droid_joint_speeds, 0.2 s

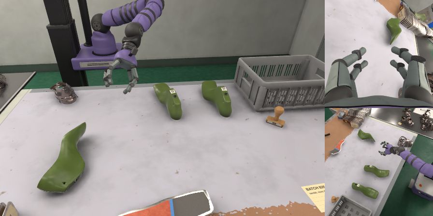R joints 19 69 -81 100 82 26 34, 200 -646 123, -27 -75 -60, -83 -13 54, 57, tips 18 -37 147, 18 37 147, -18 37 146, -18 -37 147. Torso joints 404. Camera 298 -1403 528, 7 82 -56, 100 -9 0

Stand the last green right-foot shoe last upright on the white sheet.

[0.36, 0.28, -0.17, -0.45, -0.35, 0.34, 1.14, 0.55, 0.000, 0.000, 0.000, 0.000, 0.000, 0.000, 0.000, 0.000, 0.000, 0.000, 0.000, 0.000, 0.000]
